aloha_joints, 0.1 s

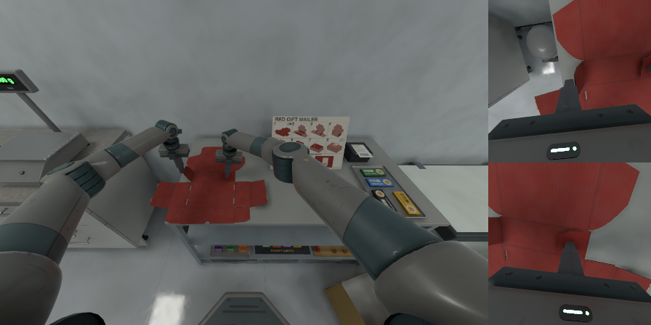R joints 74 -10 -101 31 94 -67 40, 727 97 21, 0 14 -99, 2 -99 -14, 0. L joints 65 35 -71 66 69 -86 29, 722 336 66, 1 1 -100, 2 -100 -1, 0. Torso joints 789. Base. Head 0 45. Camera 134 3 716, 71 0 -71, 0 -100 0
[1.143, 0.619, -1.239, 1.159, 1.208, -1.498, 0.515, 0.00, 1.288, -0.172, -1.757, 0.548, 1.647, -1.169, 0.692, 0.00, 0.789, 0.000, 0.000, 0.000, 0.002, 0.786]

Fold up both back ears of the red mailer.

[1.145, 0.603, -1.228, 1.167, 1.269, -1.477, 0.528, 0.00, 1.277, -0.181, -1.757, 0.527, 1.647, -1.162, 0.680, 0.00, 0.788, 0.000, 0.000, -0.001, 0.004, 0.786]
